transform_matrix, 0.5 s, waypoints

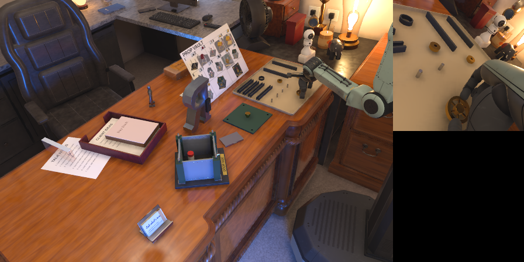R 389 -337 15, 0 0 -100, 16 -99 0, 22, tips 22 27 129, 23 85 130, 8 52 80, -13 49 71. Base. Camera 272 1117 983, 35 -68 -65, -91 -40 -8
matrix: 0.987 0.161 0.005 0.389 0.161 -0.987 -0.003 -0.337 0.004 0.003 -1.000 0.015; gripper: 0.022; thumb: 0.022 0.027 0.129; index: 0.023 0.085 0.130; middle: 0.008 0.052 0.080; ring: -0.013 0.049 0.071
base: 0.000 0.000 0.000

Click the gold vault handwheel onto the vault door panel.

matrix: 0.992 0.124 0.003 0.381 0.124 -0.992 -0.002 -0.344 0.003 0.002 -1.000 0.081; gripper: 0.008; thumb: 0.024 0.046 0.122; index: 0.026 0.068 0.123; middle: 0.008 0.054 0.076; ring: -0.013 0.051 0.067
